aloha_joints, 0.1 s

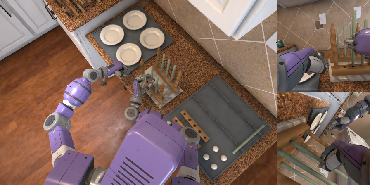R joints 77 8 -83 93 -39 -88 -2, 589 15 186, 73 -69 -1, 69 73 0, 7, tips 15 37 124, 24 58 125, 7 59 125, -10 42 56. L joints 71 44 -46 76 101 -39 -19, 626 164 112, 7 -56 -82, -87 36 -32, 0, tips 35 -65 102, 20 -42 64, 6 -40 64, -10 -38 59. Torso joints 418. Base. Camera 192 -50 1118, 31 12 -94, 22 -98 -5
[1.240, 0.768, -0.798, 1.326, 1.769, -0.689, -0.335, 0.00, 0.035, -0.065, 0.102, 0.020, -0.042, 0.064, 0.006, -0.040, 0.064, -0.010, -0.038, 0.059, 1.352, 0.144, -1.446, 1.626, -0.677, -1.537, -0.037, 0.07, 0.015, 0.037, 0.124, 0.024, 0.058, 0.125, 0.007, 0.059, 0.125, -0.010, 0.042, 0.056, 0.418, 0.000, 0.000, 0.000]

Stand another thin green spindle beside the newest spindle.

[1.240, 0.768, -0.798, 1.325, 1.769, -0.689, -0.335, 0.00, 0.034, -0.066, 0.101, 0.020, -0.042, 0.063, 0.006, -0.040, 0.064, -0.010, -0.037, 0.059, 1.344, 0.142, -1.451, 1.612, -0.686, -1.531, -0.025, 0.00, 0.016, 0.048, 0.120, 0.023, 0.054, 0.124, 0.006, 0.054, 0.123, -0.010, 0.042, 0.056, 0.418, 0.000, 0.000, 0.000]
